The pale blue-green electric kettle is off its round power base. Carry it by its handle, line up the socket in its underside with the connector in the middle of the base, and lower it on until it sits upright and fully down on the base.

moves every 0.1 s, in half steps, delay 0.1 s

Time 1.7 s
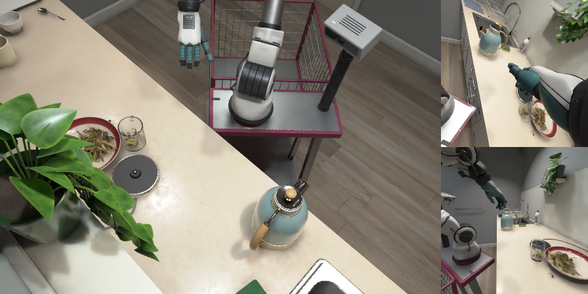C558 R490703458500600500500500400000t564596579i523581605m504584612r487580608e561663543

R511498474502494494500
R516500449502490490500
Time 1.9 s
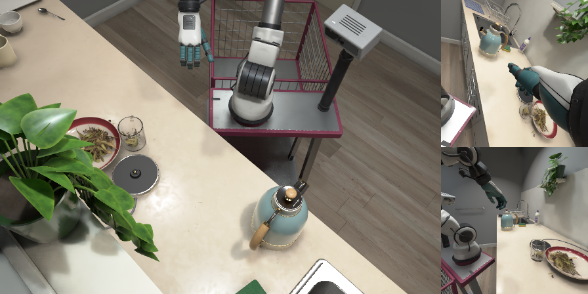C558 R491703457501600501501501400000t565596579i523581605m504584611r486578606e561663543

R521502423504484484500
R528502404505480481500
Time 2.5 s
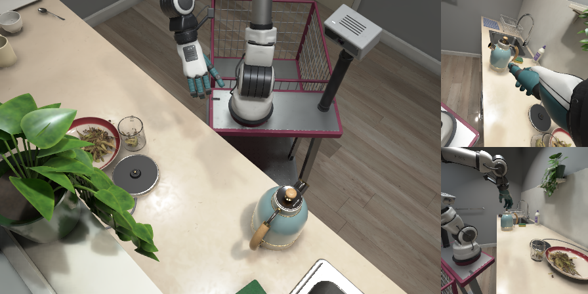C558 R499704429520598508521504402000t565596579i523581605m504584611r486578606e542650527

R535504391505480481500
R534504393505482481500e471456368
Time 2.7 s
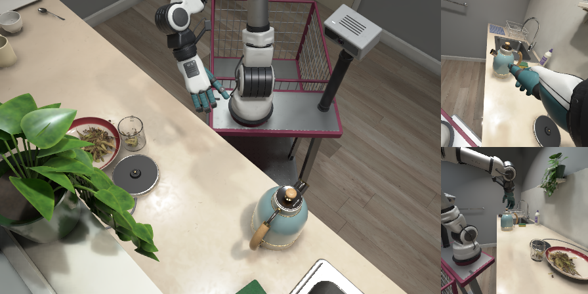C558 R502705417526596511528504404000t565596579i523581605m504584611r486578606e535645516

R533506391503482480500
R532506393503482480500
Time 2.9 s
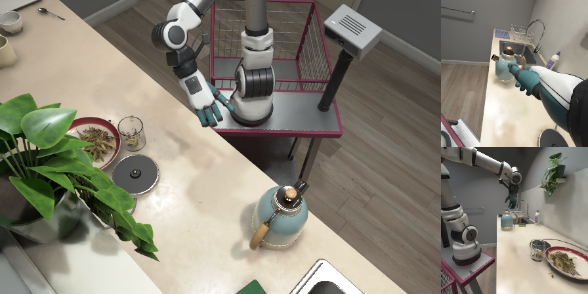C558 R506705406532594515535504406000t565596579i523581605m504584611r486578606e531640503

R535506391505482481500
R537508392504482482500
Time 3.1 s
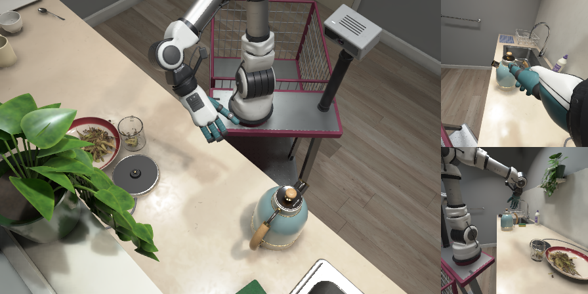C558 R509706395537591519541502409000t565596579i523581605m504584611r486578606e532637486

R535508391502482482500
R534510393502484482500
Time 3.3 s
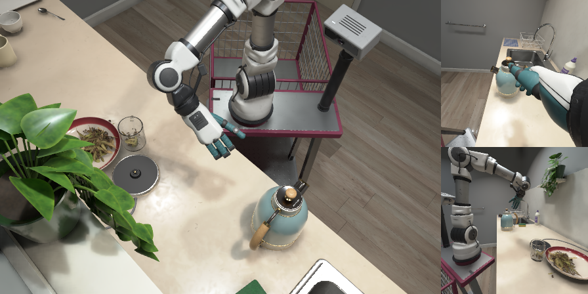C558 R513707384541588523547501412000t565596579i523581605m504584611r486578606e537636466

R533510397504484482500
R535512391504484482500
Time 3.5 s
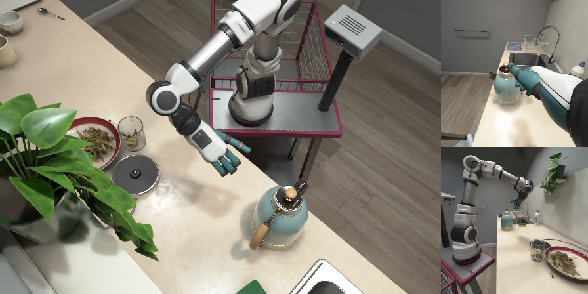C558 R516708373545585527552499415000t565596579i523581605m504584611r486578606e543639447

R534514395504484482500
R536516394504484482500e484556390
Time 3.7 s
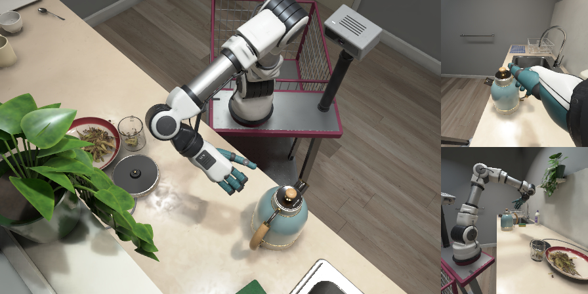C558 R521710359549581532559497419000t565596579i523581605m504584611r486578606e544647425

R536518394504486482500e473556405
R536520400504488484500e463554421
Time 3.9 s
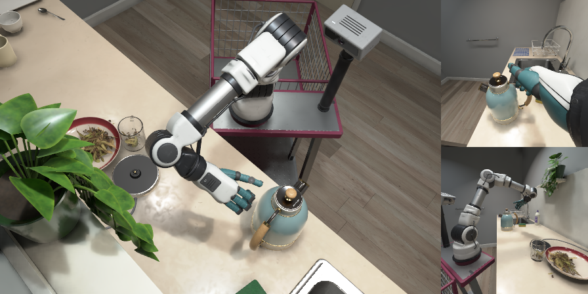C558 R524711350551579535562495422000t565596579i523581605m504584611r486578606e544650420

R535522402505488487500e457554429
R534524412502490488500e461552437
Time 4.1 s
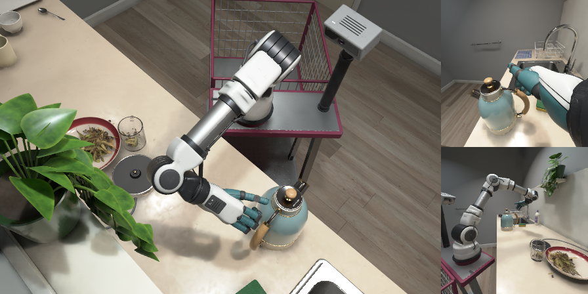C558 R527714340553575539566493425000t565596579i523581605m504584611r486578606e540655411

R531528426502494490500
R525526447500498494500
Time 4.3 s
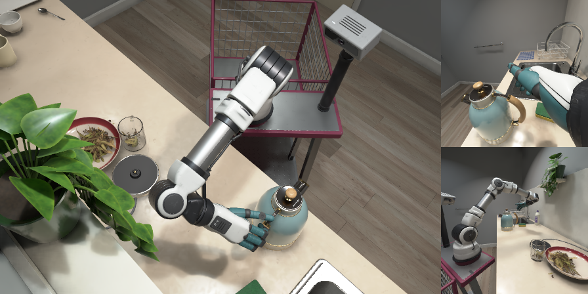C558 R531718329555572543568491428000t565596579i523581605m504584611r486578606e535664401

R518520468
R509510486
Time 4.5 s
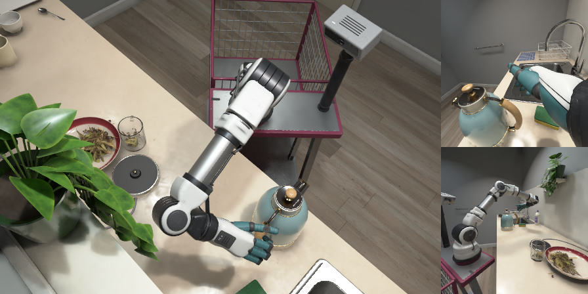C558 R533720325555572543569490428000t565596579i523581605m504584611r486578606e535666399

R503502497500500500500
hold
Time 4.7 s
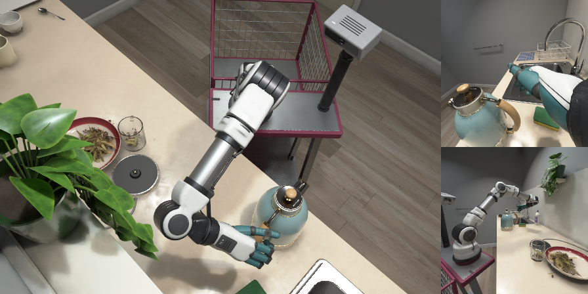C558 R534721324555572543568490428000t565596579i523581605m504584611r486578606e535667398

R501496503
hold
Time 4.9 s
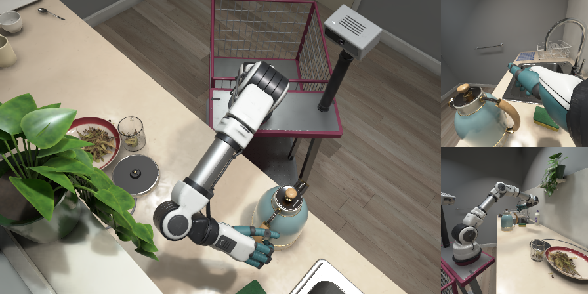C558 R533721324555571543569490428000t565596579i523581605m504584611r486578606e535667398

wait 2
R505494504
hold
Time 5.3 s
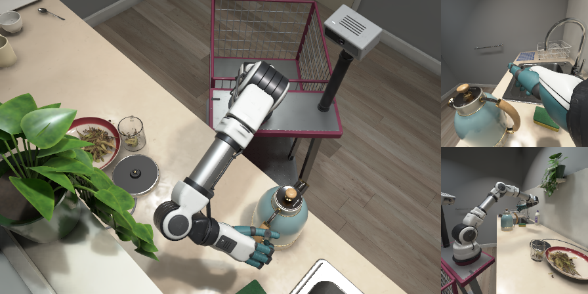C558 R533721324555571543569490428000t565596579i523581605m504584611r486578606e535667398

R503494503
hold
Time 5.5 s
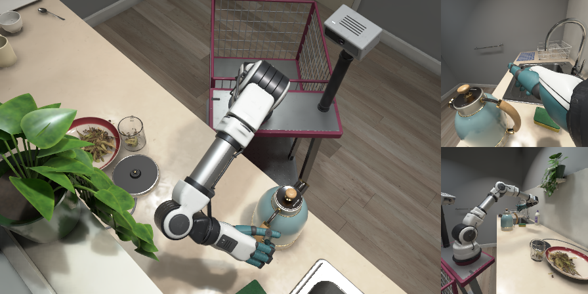C558 R534720324555572543569490428000t565596579i523581605m504584611r486578606e535667398

hold
R507506511
R512518519499502497500
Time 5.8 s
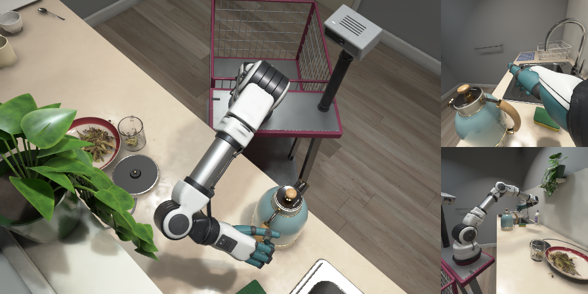C558 R534720324555572543569490428000t565596579i523581605m504584611r486578606e535667398

R520528526
R526534528500502500500
